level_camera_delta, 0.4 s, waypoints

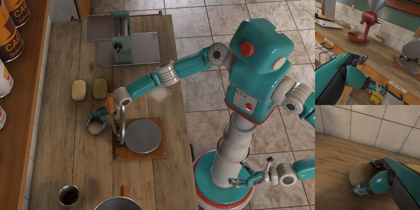R -267 1205 678, -24 74 -63, -97 -15 18, 50, tips 10 2 83, 13 64 84, 3 61 83, -8 59 80, -18 57 73. L 255 1147 462, -77 25 58, 60 -2 80, 63, tips 10 8 81, 14 -69 82, 3 -70 83, -8 -70 80, -19 -69 68. Camera 1221, -1 84 54, 100 2 0

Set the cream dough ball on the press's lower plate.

R505477506499500499484t500506500i500500500m500495500r500500500l499503499 L500500500500500500500
